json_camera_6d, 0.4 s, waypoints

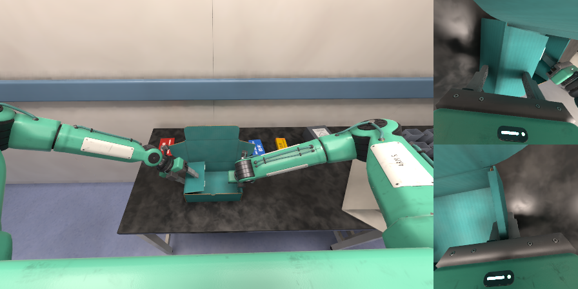R 103 176 781, -1 39 92, 100 -2 2, 9. L -122 150 720, 58 53 62, 81 -40 -42, 70. Base. Head -1 49. Camera 728, 0 -66 -75
{"right": {"position": [0.103, 0.176, 0.781], "rotation": [-0.029, -0.922, 0.386, 1.000, -0.022, 0.022], "gripper": 0.009}, "left": {"position": [-0.122, 0.150, 0.720], "rotation": [-0.027, -0.745, 0.667, 0.813, -0.405, -0.419], "gripper": 0.070}, "base": [0.000, 0.000, 0.000], "head": [-0.026, 0.851]}

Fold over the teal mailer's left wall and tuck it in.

{"right": {"position": [0.104, 0.176, 0.781], "rotation": [-0.031, -0.924, 0.381, 0.999, -0.024, 0.024], "gripper": 0.006}, "left": {"position": [-0.119, 0.166, 0.742], "rotation": [-0.032, -0.803, 0.595, 0.995, -0.082, -0.056], "gripper": 0.070}, "base": [0.000, 0.000, 0.001], "head": [-0.026, 0.850]}
